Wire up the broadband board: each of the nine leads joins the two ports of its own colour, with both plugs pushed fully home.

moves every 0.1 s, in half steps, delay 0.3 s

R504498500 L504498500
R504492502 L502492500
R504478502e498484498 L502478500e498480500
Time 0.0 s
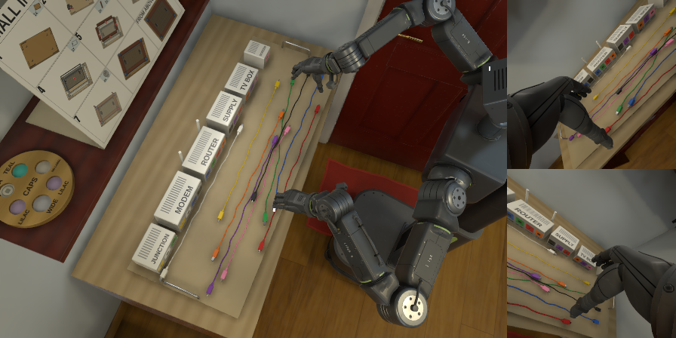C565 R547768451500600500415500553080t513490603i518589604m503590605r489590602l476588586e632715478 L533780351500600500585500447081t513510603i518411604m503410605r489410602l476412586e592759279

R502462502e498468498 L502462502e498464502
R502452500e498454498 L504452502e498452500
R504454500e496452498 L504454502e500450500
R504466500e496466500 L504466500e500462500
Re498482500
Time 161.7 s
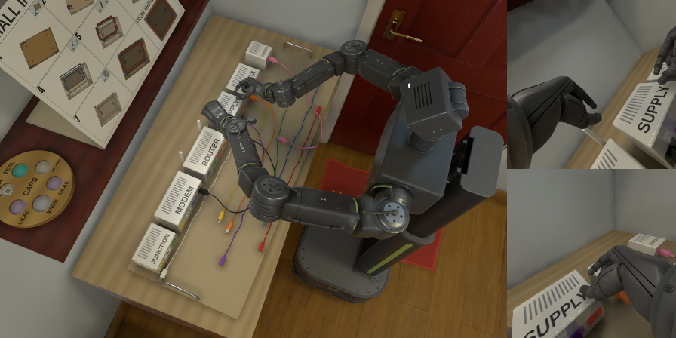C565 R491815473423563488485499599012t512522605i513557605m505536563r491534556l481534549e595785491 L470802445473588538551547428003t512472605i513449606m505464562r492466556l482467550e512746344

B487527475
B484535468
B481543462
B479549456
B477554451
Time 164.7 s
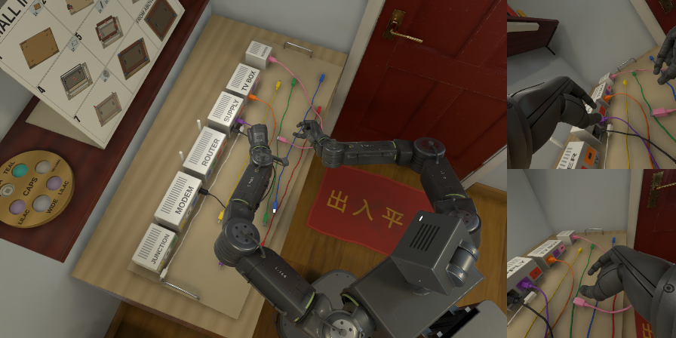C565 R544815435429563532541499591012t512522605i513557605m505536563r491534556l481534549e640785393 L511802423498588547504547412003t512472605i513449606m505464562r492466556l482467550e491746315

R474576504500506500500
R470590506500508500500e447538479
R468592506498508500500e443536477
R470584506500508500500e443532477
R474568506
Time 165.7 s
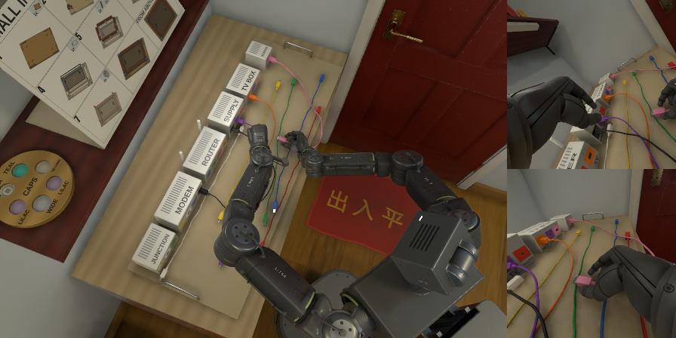C565 R535839438432563536546500589013t512521604i513558605m505536563r491534556l481534549e626795387 L511802423498588547504547412003t512472605i513449606m505464562r492466556l482467550e491746315

Rt500505500i500495500
Rt500505500i500495500
Rt500504500i500495500
Rt500504500i500495500
Rt500501500i500498500
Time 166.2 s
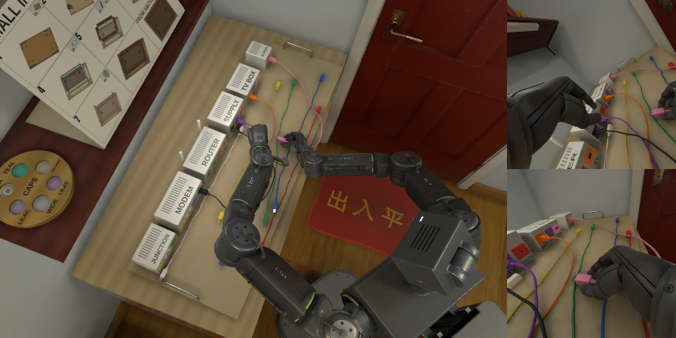C565 R535840438432564536546500589007t513525604i513554605m505536563r491534556l483533550e626795387 L511802423498588547504547412003t512472605i513449606m505464562r492466556l482467550e491746315

Rt501507498i501493498m500500499r500500499l500500499
Rt501512497i502488496m500500497r500500497l500500498
Rt501514496i502486495
Rm500500497l500500498
R502498496m500500497r500500498l500500498
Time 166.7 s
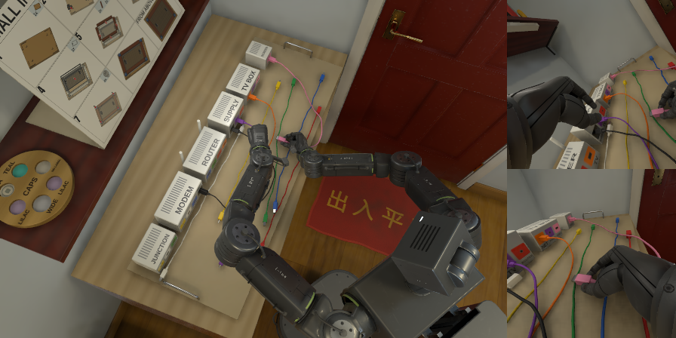C565 R535840438432564536546500589004t513527605i513551606m505537561r492534555l483533549e626795387 L511802423498588547504547412003t512472605i513449606m505464562r492466556l482467550e491746315

R506482494r500500498
R514462491m500500497r500500498l500500498
R517432491t501511496i502489496r500500498
R517410489t501508498i501492498m500500497r500500498l500501498e527466524
R512400491500498500500t501509497i502491497r500500498e521460525
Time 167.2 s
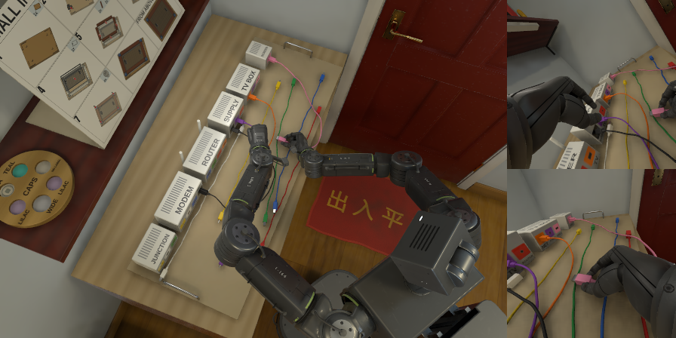C565 R536838437432564536546500589004t512527605i513551605m506537557r492534552l482533546e627795387 L510803423499588547504547412003t512472605i513449606m505464562r492466556l482467550e491746315

R508406496t501510497i502490497r500501498e515460523
R504434498t501512497i502488496m500501498l500501499
Rt501510497i501490497r500501498
R500486498t501506498i501493498m500501500r500501499
Ri501493498m500500501r500501500l500500501
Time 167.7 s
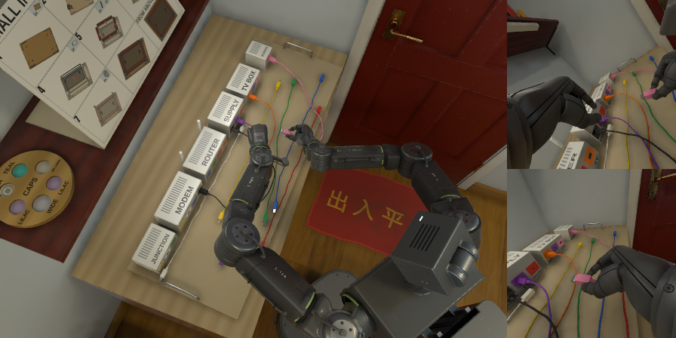C565 R538820436431564535546500589004t512527605i514551606m506537554r492534549l482534544e632788392 L511802423498588547504547412003t512472605i513449606m505464562r492466556l482467550e491746315

Rm500499502
Rm500499502r500500501
B502497502
B507489508
R502500500 B514479515
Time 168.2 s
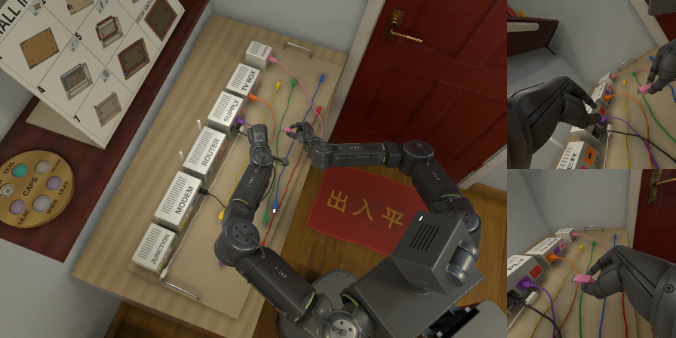C565 R538819436431564535546500589004t513527604i513551606m506537555r492535549l482535544e632787392 L511802423498588547504547412003t512472605i513449606m505464562r492466556l482467550e491746315

B521468523
B528459529
B532453533
B534450535
B535450536
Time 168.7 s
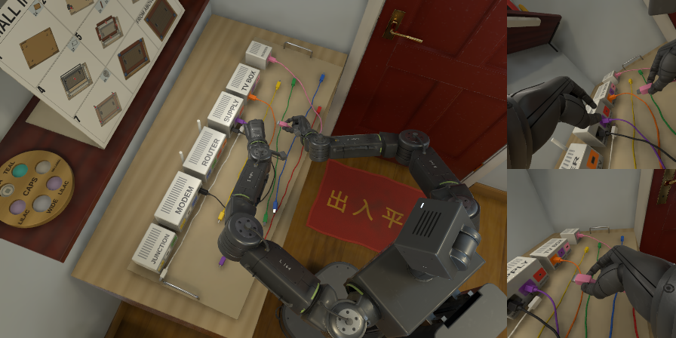C565 R533818446429564530539500592004t513527604i513551606m506537555r492535549l482535545e630787409 L507802431495588547510547412003t512472605i513449606m505464562r492466556l482467550e495746323

B533453535
B529457531
B524464526
B519473519
B511484512
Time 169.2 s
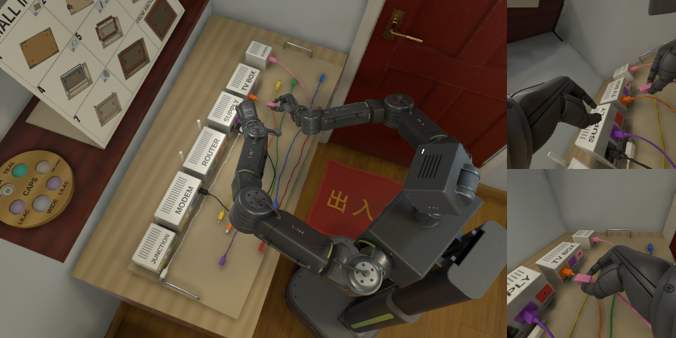C565 R523819467426564521527500596004t513527604i513551606m506537555r492535549l482535545e624787442 L499803448489589545521547414003t512472605i513449606m505464562r492466556l482467550e501746338

hold
hold
hold
hold
hold
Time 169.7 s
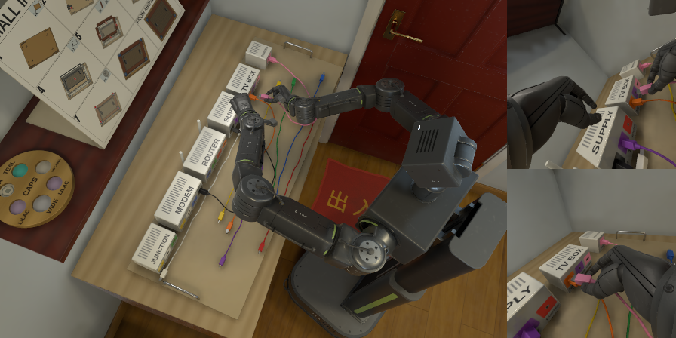C565 R519819471425564518523500597004t513527604i513551606m506537555r492535549l482535545e621787451 L495802452488588545525547415003t512472605i513449606m505464562r492466556l482467550e502746342

hold
hold
hold
hold
hold
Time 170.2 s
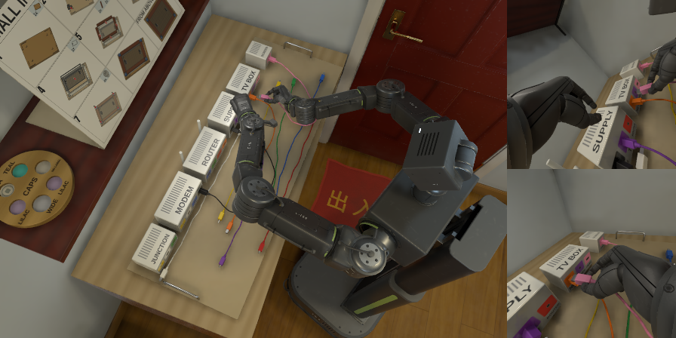C565 R519819472425564518523500597004t513527604i513551606m506537555r492535549l482535545e621787451 L495803452487588545525547415003t512472605i513449606m505464562r492466556l482467550e502746343

hold
R509498516500504500500t500509498i501491497m500500501r500500501l501499501 L486500509
R518498535500506498500t501513497i502487496m500501500r499500500l501500500 L471502518
R525500559502512496500t501514496i502487495m500501498r500501499l500500499 L454512529
R529506576502516494500r500501498 L446526537
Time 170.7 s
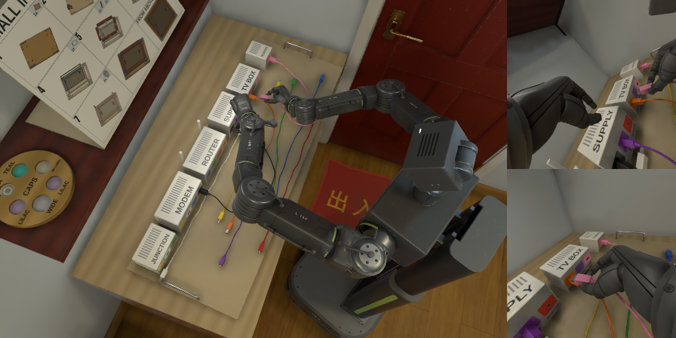C565 R519819472425564518524500597004t513527604i513551606m506537556r492535549l482534545e621787451 L495803452488588545525547415003t512472605i513449606m505464562r492466556l482467550e502746343

R525518589502522494500i502487495m500500498e490492501 L448546535
R517530591502526492500 L456562529
R505542578504526492500t501515495i502486495r500500499l500501499 L469568518
R492548561504522494500t501517494i502483494 L482566507
R486546539502516496500t502520492i503481492 L492552500
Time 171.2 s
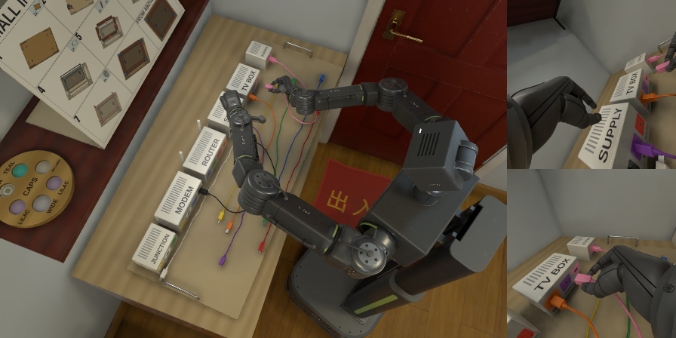C565 R524822488430567527535498594004t513527605i514550605m506538553r492536548l482534544e621786452 L485809460488589545524546415003t512472605i513449606m505464562r492466556l482467550e507753352

R483540523t502522491i504478490 L498538498
R488526509t503524490i505476489 L500528498
Rt503526489i505473487 Lt499507502
R496508504t503523490i504477489m500500499 Lt499511504
Rt502516495i503484494 Lt499514504
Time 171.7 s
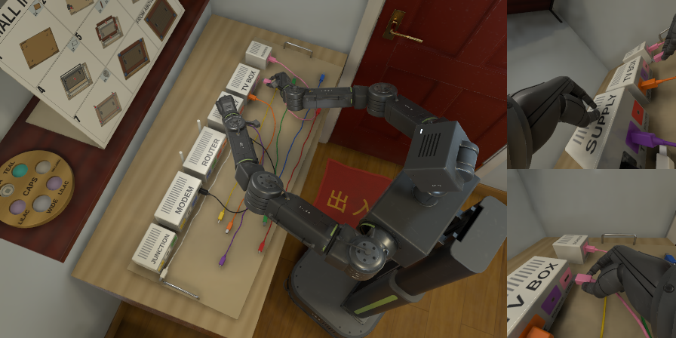C565 R522830497436568535545496589003t512528604i514550606m506538553r492536547l481535543e612788447 L482818460488588545525547415000t513464602i513449606m505464562r492466556l482467550e510762354

Rt501513496i502487496 Lt498516505
Rt502513496 Lt498518505
Ri502487495 Lt498519505
Lt497521505
R496504504 Lt497523505
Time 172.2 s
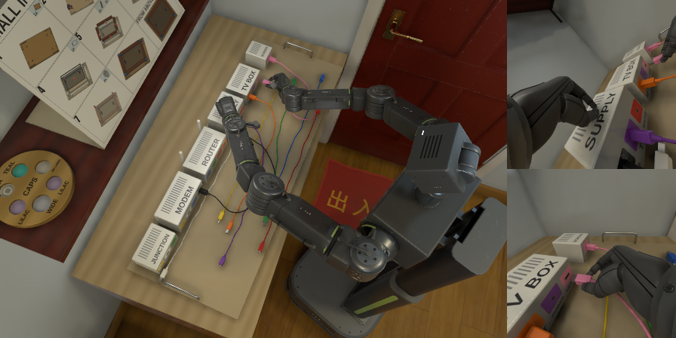C565 R522831497436568535545496589004t512527605i513551606m506538552r492536547l481535543e611789447 L482818460488588546525547415000t514463601i513449606m505464562r492466556l482467550e510762354

R496504506 Lt497524505
L500520504t497526505
Lt497527505
Lt497528504
Lt497530504
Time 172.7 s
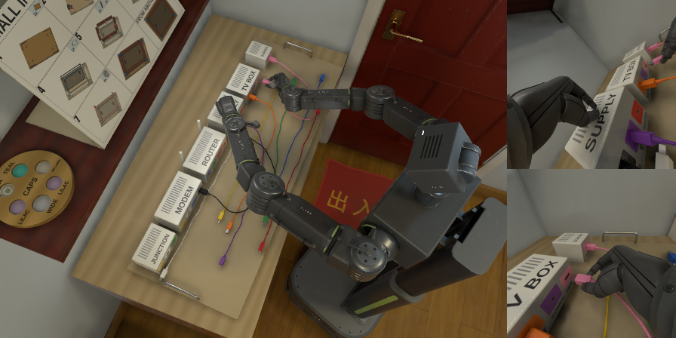C565 R522831498436568535545496589004t512527605i513551606m506538552r492536547l481535543e611789446 L482817460488588546525547415000t513465602i513449606m505464562r492466556l482467550e510762355

Lt497531503
R498502502 Lt498532503
R492502506496498502500 Lt498533502
R487502511494498504500 Lt498534502
R485502511 L500522502
R486502509496500502500 L500522502t498533502
R488502505498500500500
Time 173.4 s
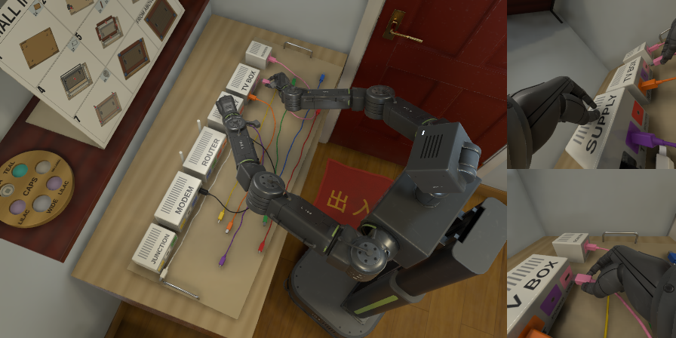C565 R521831498435568534544497590004t512527605i513551605m506538552r492536547l481535543e610788446 L482817461488588546525547415000t513466603i513449606m505464562r492466556l482467550e510762355

R490502503 Lt498532502
R492502502
R492500502
R492500502t502516494i502484494 Lt499532503
Rt504519493i503482493 Lt499533504
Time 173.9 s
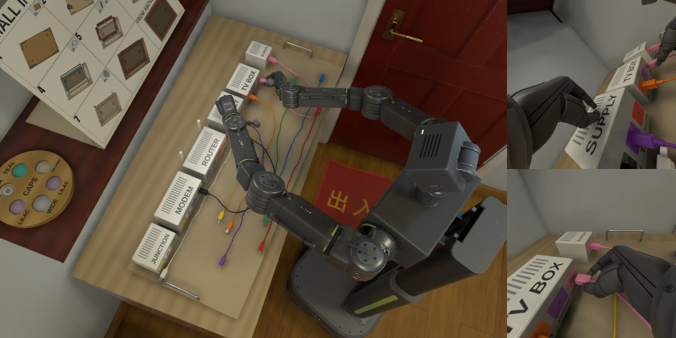C565 R519831499434568533544500590004t512527605i513551605m506538552r492536547l481535543e608788445 L482817461487588546525547415000t513467602i513449606m505464562r492466556l482467550e510762355

Rt505521492i504479492
Rt505523491i504477490 Lt499534503
Rt505525489i505475488 Lt500535502
Rt505526488i505474487
R494502500498504500500 Lt500535502
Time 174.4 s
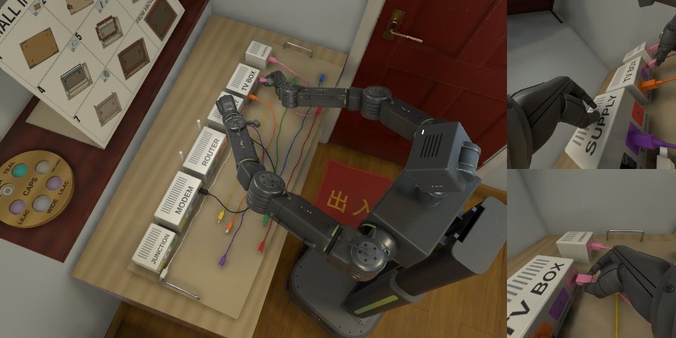C565 R519831500434568533544500590003t511528604i513551606m506537552r492536547l481535543e607788445 L483817461487588546525547415000t512467603i513449606m505464562r492466556l482467550e510762355

R492502500494510502500t506526488
R490500501492512502500
R488500501494512502500 Lt500536503
R488500501 L500524498
R486502501500506500500 Lt501536502
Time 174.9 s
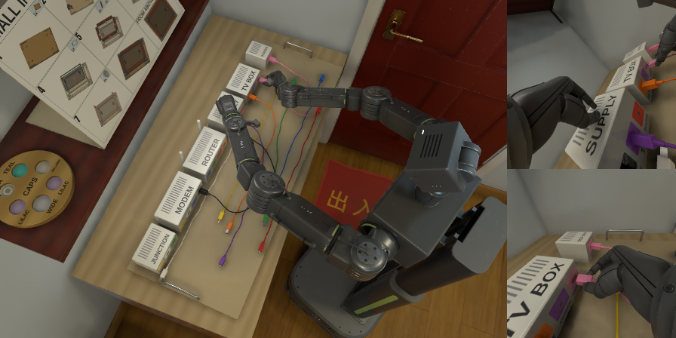C565 R518831500435568534547502588002t510529604i513551606m506537552r492536547l481535543e606788444 L482817461487588546525547415000t513468602i513449606m505464562r492466556l482467550e510762355

R482504501500506500500
R480504499500506500500t509525489 Lt501536501
R480504499500504500500 L500526500t501535502
R480502499
R480502499 Lt502535503
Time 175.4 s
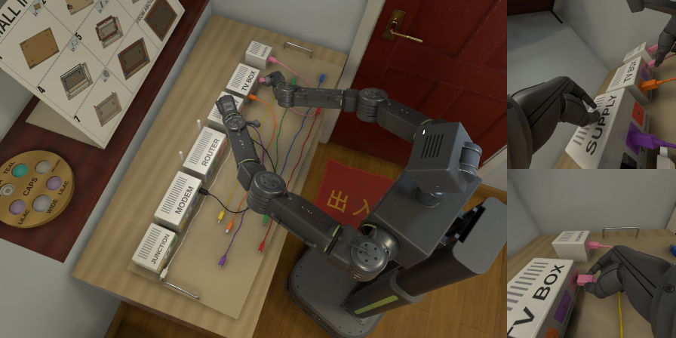C565 R518831500437569536553504585001t508530603i513551606m506537552r492536547l481535543e602787442 L482817461487588546525547416000t513467603i513449606m505464562r492466556l482467550e510762355

R482502499500500500500t511523490 Lt502536503
R482502499t507523490
L500524500t502537503
hold
Lt503538502
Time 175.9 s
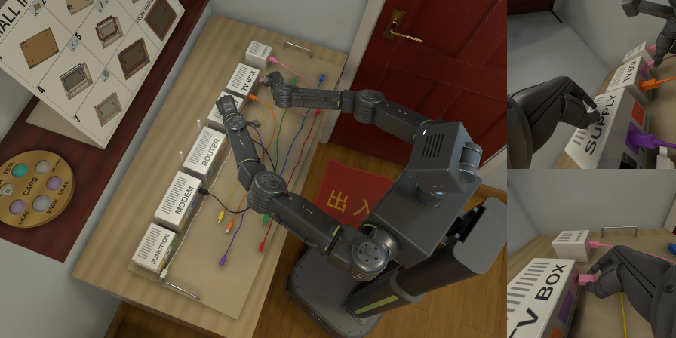C565 R517832500438569537554504584001t508531603i513553606m506537552r492536547l481535543e600787441 L482817461487588546525548416000t513467602i513449606m505464562r492466556l482467550e510762355

Rt510523489i506468484
R486502497500506500500t511525488i507466482
R488500493500512500500
R484498493500514500500
R482498493500514500500
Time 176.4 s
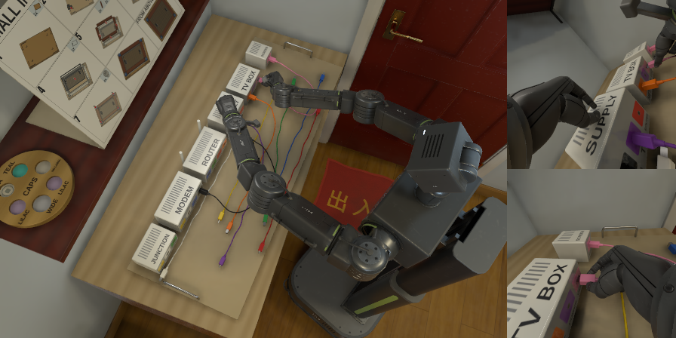C565 R516832500438569538555504584000t506533602i513553606m506537552r492536547l481535543e599787440 L482817461487588546525548416000t513468602i513449606m505464562r492466556l482467550e510762355

R480500497
R478500499 L502526500t502537503
R480500499t510525488
hold
Lt503537502
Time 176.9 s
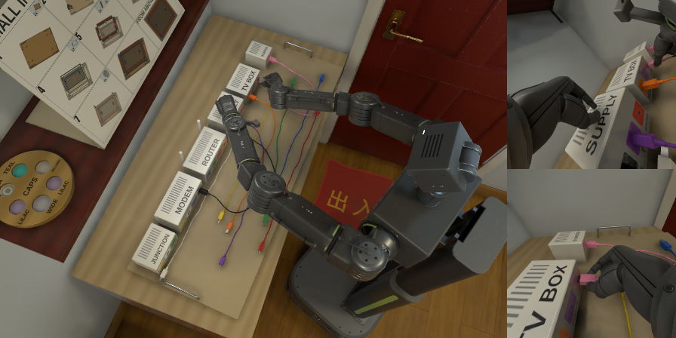C565 R516831500442569543562504578000t505533602i513554606m506537552r492536547l481535543e594786437 L482817461487588546525547416000t513468602i513449606m505464562r492466556l482467550e510762355

hold
hold
R494502504500498500500t506513495i503481493 L500526500t503538502
R502502508t501500500i500499500
R504502508t500499500i500501500
R504504506t501498500i500501500
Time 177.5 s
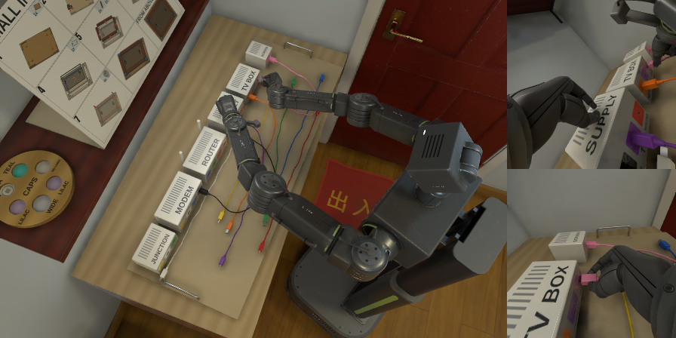C565 R516831500442569543563504578000t504535601i512555606m506537552r492536547l481535543e594785437 L482817461487588546525548416000t513467602i513449606m505464562r492466556l482467550e510762355

R512504501500490500500t501498500i500501499e534504526 Lt501538502
R522506497500482500500t501500500i500499500
R530508492500474502500t501498500i500502500 Lt500538502
R531510490502472502500 L504524502498500502500t499538502
R524508493500478502500i500501500 Lt499538502
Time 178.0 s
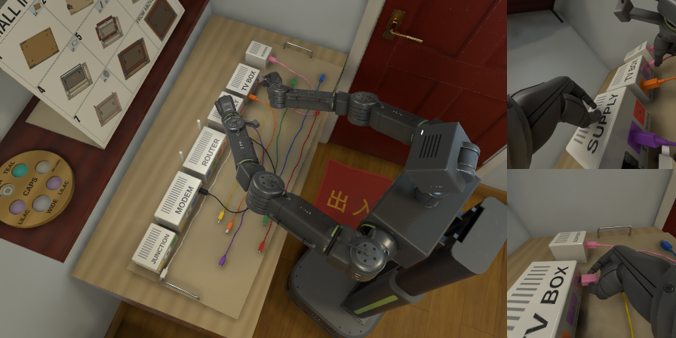C565 R516831500441569542560504580003t503531602i512557606m506537552r492536547l481535543e599786441 L482817461487588546525547416000t516467602i513449606m505464562r492466556l482467550e510762355

Rt503498501i500499499m500499503r500500501l500499502 L504526500t499537502
Rt505496502i500497499m500499505r500499503 Lt499537502
R500502500t506496502i500497499m500500506r500497504l501498505
Rt505497502i500497500m500500506r500499505l500500503 Lt499536503
Rl500500503
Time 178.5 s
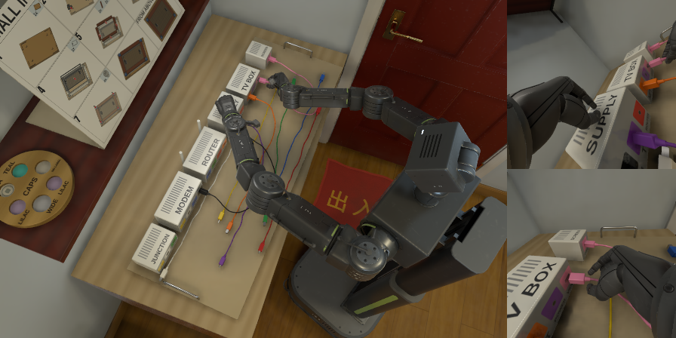C565 R521832499435568533548504588005t506529602i512558606m506537554r492536548l481535544e610788446 L482817461487588546525548416000t514468602i513449606m505464562r492466556l482467550e510762355

R500502502t503503501i501495500m499500504r500500504l500499503 Lt499535504
R500506506i501494500 L502526500
R500506508t501505500i501494500
R500506506t500505500i500494500 L502528500t499535503
Rt500505500i501494500 L502528502t499535503
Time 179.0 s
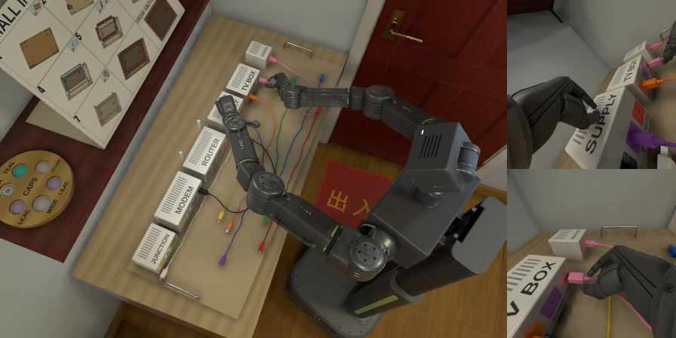C565 R522832499435568533548504588005t512527605i513553606m505536561r492534554l482533549e610789446 L482817461487588546525548416000t514467602i513449606m505464562r492466556l482467550e510762355

Rt500505500i500497500
Rt501505499i501493498
Rt501512496i502486495m500500498r500501498l501501499
R498500500t502517494i503481493m500500497r500500497l501500498
R496498494t502518493i503481492l501500498 Lt499535504
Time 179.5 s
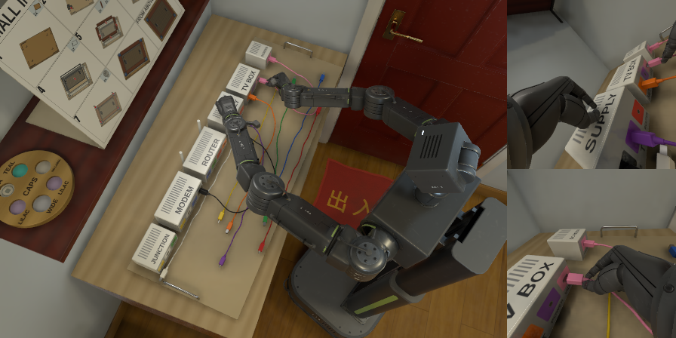C565 R522833499435568533548504588000t512531605i513548606m505537562r492533555l482532550e610789446 L482818461487588546525548416000t514466601i513449606m505464562r492466556l482467550e510762355

R494496492i503481492m500500497r500500498l501500498
R487496491r500500498l501500498 Lt499534504
R483498491m501500497r500500498l500500498 L500528502
R484500495 Lt500534504
R482500497m500500497r500500498l500500498 L502530502
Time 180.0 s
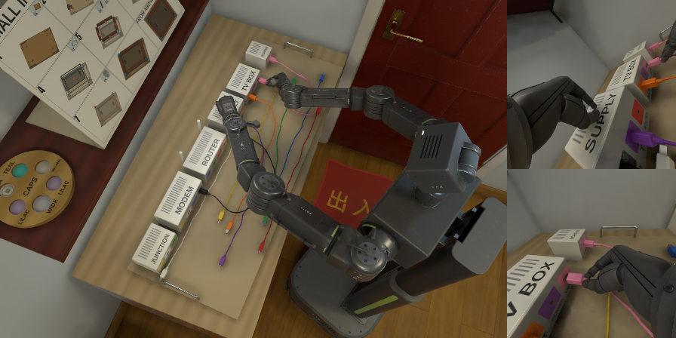C565 R522832498435568533548504588000t512533605i514546606m505537558r492534552l483533547e610789446 L482818461487588546525548416000t514466601i513449606m505464562r492466556l482467550e510762355

R482502501 Lt500533505
R480502503 L500532502
R480502503m500501498r499501498l500501499 L500534502t500533505
R478502505
R476504505 L498536504
